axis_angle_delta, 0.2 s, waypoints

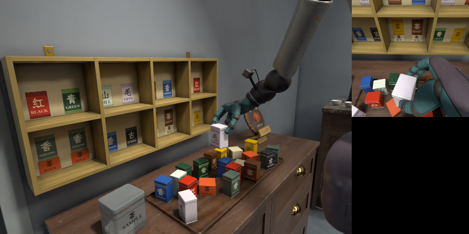R 496 -131 1034, 16 57 -81, 96 -28 0, 47, tips 15 14 124, 23 76 125, 6 77 126, -10 43 56, -22 42 51. Base. Camera 99 472 1241, 70 -68 -22, -70 -71 -4

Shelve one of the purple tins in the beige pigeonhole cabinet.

position: 3.6 -4.9 5.0; rotation: 0.00 0.00 -1.00 19.0; gripper: 3.3; thumb: 0.2 1.6 -0.3; index: -0.1 -0.8 -0.1; middle: 0.0 -0.8 -0.3; ring: 0.0 0.1 0.0; little: 0.1 -0.1 0.1
base: 0.0 0.0 0.0
